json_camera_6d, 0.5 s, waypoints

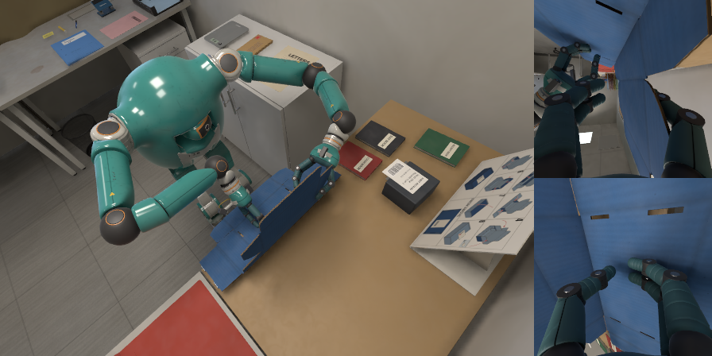R -20 147 926, 56 76 32, -43 -7 90, 16, tips 0 -19 145, 12 15 146, -12 15 146. L 123 34 863, -48 88 -3, 80 42 -43, 57, tips 0 41 146, 12 -33 147, -12 -33 147. Base. Camera 1678, -14 -54 -83
{"right": {"position": [-0.020, 0.147, 0.926], "rotation": [-0.711, 0.641, -0.289, -0.426, -0.066, 0.902], "gripper": 0.016, "thumb": [0.000, -0.019, 0.145], "index": [0.012, 0.015, 0.146], "middle": [-0.012, 0.015, 0.146]}, "left": {"position": [0.123, 0.034, 0.863], "rotation": [0.368, 0.234, 0.900, 0.795, 0.423, -0.435], "gripper": 0.057, "thumb": [0.000, 0.041, 0.146], "index": [0.012, -0.033, 0.147], "middle": [-0.012, -0.033, 0.147]}, "base": [0.000, 0.000, 0.000]}

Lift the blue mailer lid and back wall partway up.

{"right": {"position": [-0.018, 0.153, 0.933], "rotation": [-0.713, 0.639, -0.288, -0.428, -0.071, 0.901], "gripper": 0.034, "thumb": [0.000, -0.019, 0.145], "index": [0.012, 0.032, 0.150], "middle": [-0.012, 0.031, 0.150]}, "left": {"position": [0.105, 0.005, 0.895], "rotation": [0.540, 0.281, 0.793, 0.653, 0.455, -0.606], "gripper": 0.053, "thumb": [0.000, 0.036, 0.146], "index": [0.012, -0.036, 0.147], "middle": [-0.012, -0.036, 0.147]}, "base": [0.000, 0.000, 0.000]}
